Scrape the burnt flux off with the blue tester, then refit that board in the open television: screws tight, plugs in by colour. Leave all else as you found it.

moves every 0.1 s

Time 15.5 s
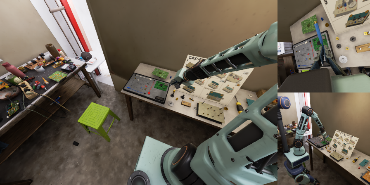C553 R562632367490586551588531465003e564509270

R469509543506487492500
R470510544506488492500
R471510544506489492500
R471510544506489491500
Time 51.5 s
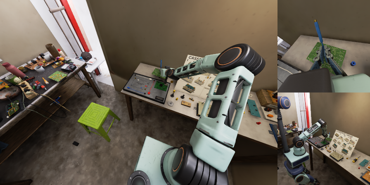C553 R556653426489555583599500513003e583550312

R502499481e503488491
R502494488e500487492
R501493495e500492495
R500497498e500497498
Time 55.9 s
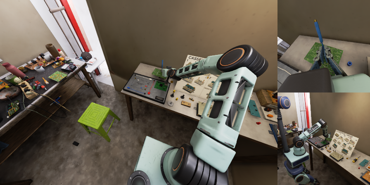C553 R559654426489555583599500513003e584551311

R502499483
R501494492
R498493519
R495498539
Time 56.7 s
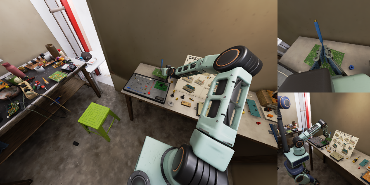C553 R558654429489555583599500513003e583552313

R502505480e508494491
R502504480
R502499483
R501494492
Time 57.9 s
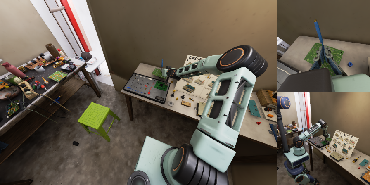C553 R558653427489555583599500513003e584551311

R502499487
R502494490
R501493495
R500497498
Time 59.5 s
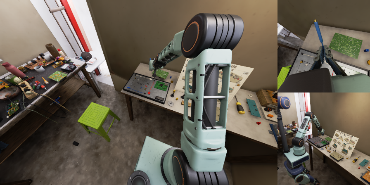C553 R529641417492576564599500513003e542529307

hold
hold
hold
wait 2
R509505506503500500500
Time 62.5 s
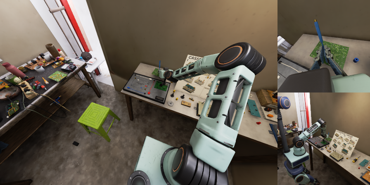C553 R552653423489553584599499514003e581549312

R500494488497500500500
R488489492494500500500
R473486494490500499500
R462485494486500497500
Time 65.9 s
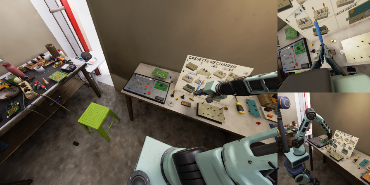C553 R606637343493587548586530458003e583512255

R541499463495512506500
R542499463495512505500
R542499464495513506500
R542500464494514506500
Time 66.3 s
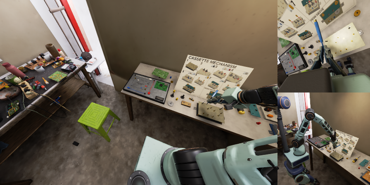C553 R624636327493590543573534441003e584512251

R542500465494515506500
R542501467493516506500
R544502468493517506500
R544503470493518506500
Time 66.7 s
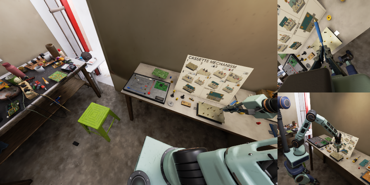C553 R642636312493593536553534422003e589515251

R545504472492521506500
R546505474491524507500
R546508481490528507500
R545511487489532507500
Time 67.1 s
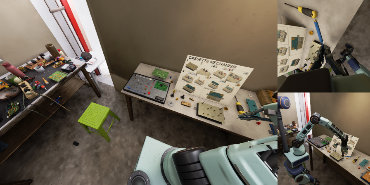C553 R662638301494596526519527405003e599522256

R541514498488535506500
R534516507488535505500
R524517513489531503500
R514519515492525501500e509522525
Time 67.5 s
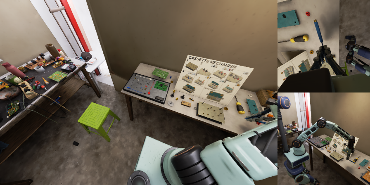C553 R677645302495599511468509406003e607535269

R506525511495515500500
R503531505498507499500
R501531501
R500527500
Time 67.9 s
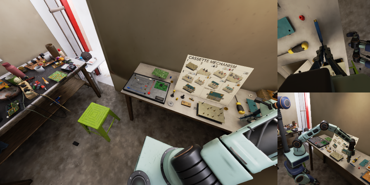C553 R679655305496600507455504411003e611542274

R499520500
R499515500
R500507500
hold
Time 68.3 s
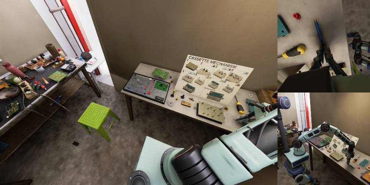C553 R679663305497600507455505411003e612545275

hold
hold
R500500500500500500511
hold
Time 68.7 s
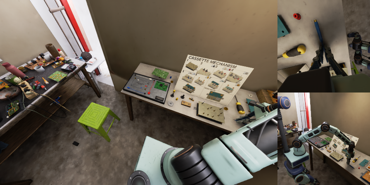C553 R679663305497600507455505411007e612545275

hold
hold
R500498500
R500486500
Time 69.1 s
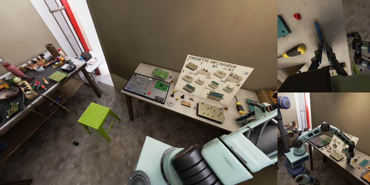C553 R679663305497600507455505411017e612545275

R500472500
R499459500
R500451500
R500448501
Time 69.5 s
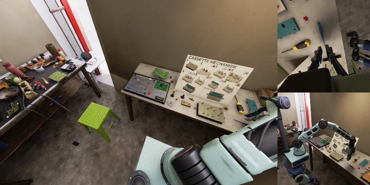C553 R679644305497600507455505411017e607537273

R500449501
R500458500
R501469499
R501484500
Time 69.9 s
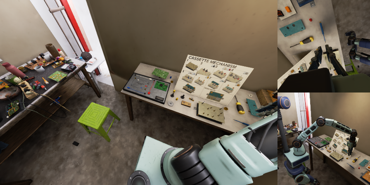C553 R679627305497600507455505411017e603531271

R500495500
hold
hold
B501501500
B502505500
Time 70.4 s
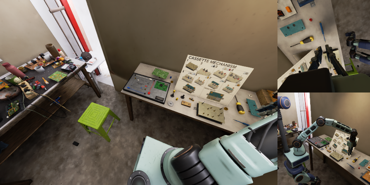C553 R679627305497600507455505411017e603531271

B504510500
B506515500
B508520500
B510524500
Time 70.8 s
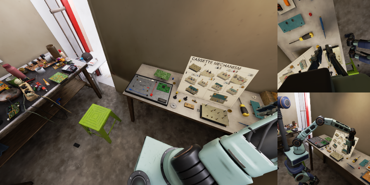C553 R679627305497600507455505411017e604531270

B512527499
B513531499
B514533499
B515535500
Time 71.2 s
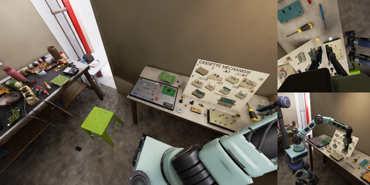C553 R679627305497600507455505411017e604531270

B516537500
B515537500
B515537499
R500500500 B515535499
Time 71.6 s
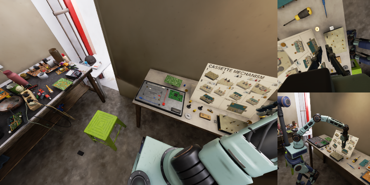C553 R679627305497600507455505411017e604531270

B514533499
B513532500
B512529500
B511525500
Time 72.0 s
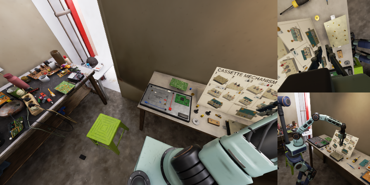C553 R679627305497600507455505411017e604531270

B509521499
B507516500
B505511500
B502506500
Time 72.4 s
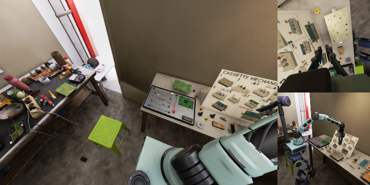C553 R679627305497600507455505411017e603531271

hold
hold
hold
hold
hold
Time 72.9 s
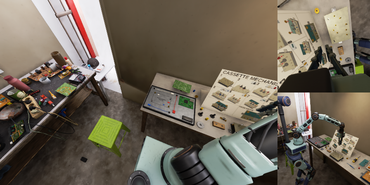C553 R679627305497600507455505411017e603531271

R494499503499495499503
R487498506499490497509
R479496510498484496500
R472495513497479495509
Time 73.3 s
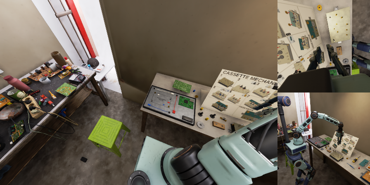C553 R674626308500600505468505405026e598527272

R464495518496472493500
R458494521495468492512
R455493523493465493500
R455494523492465494512
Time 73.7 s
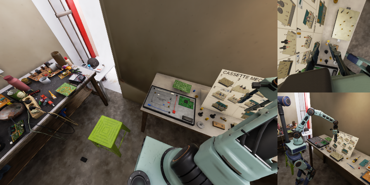C553 R657623316509600500514499401044e584517272

R454496525490464494500
R454497526490464495512
R457499527489465496500
R457500528488465496512
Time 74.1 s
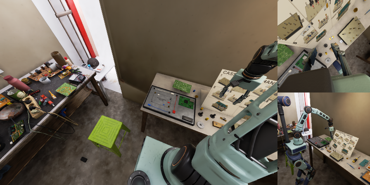C553 R637622327520598493563482424061e572513274

R457501529487466497500
R457503530487466497512
R460505531486467498500
R460506533485467499512
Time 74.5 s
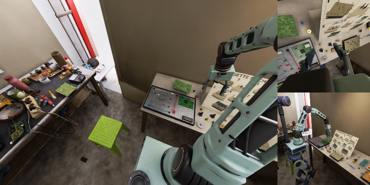C553 R619623340530594486589467470079e566514281

R461507534485468499500
R463508533485470499511
R462509534484470500500e496520532
R464511535483471501510
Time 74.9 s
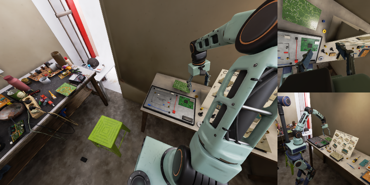C553 R602626355539590480591465522096e563520293

R465512536482471501500
R465512536482471501511
R466512536482473502500
R467513536482474502510
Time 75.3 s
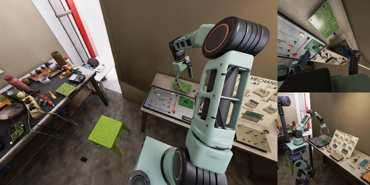C553 R587631371547584474572480566113e558534310

R471515535483476502500
R475517534484478502500
R489522532490486501500
R501527531496493500500
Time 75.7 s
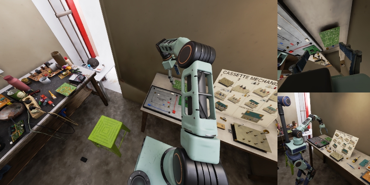C553 R577639385554579470549499587119e551554324

R508525525499498500500
R508520519
R506511511
hold
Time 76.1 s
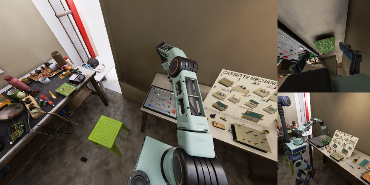C553 R579647393554579470548501588119e549571330

hold
hold
hold
R503510501
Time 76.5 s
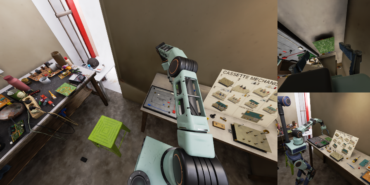C553 R579647394554579470548500588119e549570330

R506521501501500500497
R506525501
R505521500
R503519500
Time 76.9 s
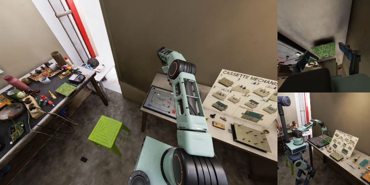C553 R582656394554579471548500588116e550575331

R502514500
R501508499
hold
hold
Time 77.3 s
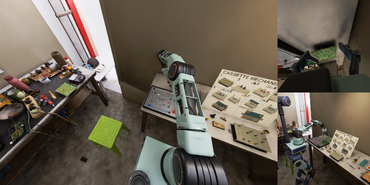C553 R582660394554579471548500588116e550577331

R500500501500500500460
R500500500500500500460
R500500500500500500460
R500500500500500500460
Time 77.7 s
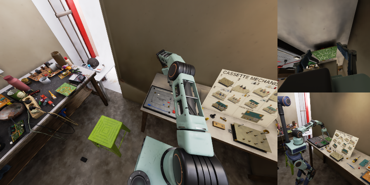C553 R582660394554579471548500588105e550577331

R500500500500500500490
R500500500500500500490
R500498500500500500490
R500489500
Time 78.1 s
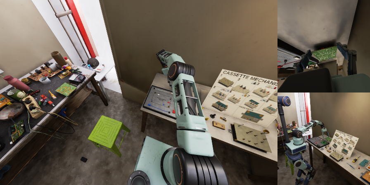C553 R582660394554579471548500588104e550577331

R500479500
R500475500
R500478500
R500486500
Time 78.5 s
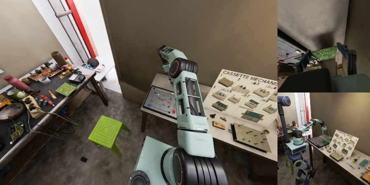C553 R582651394554579471548500588104e550571330

hold
hold
hold
R497491496502500504500
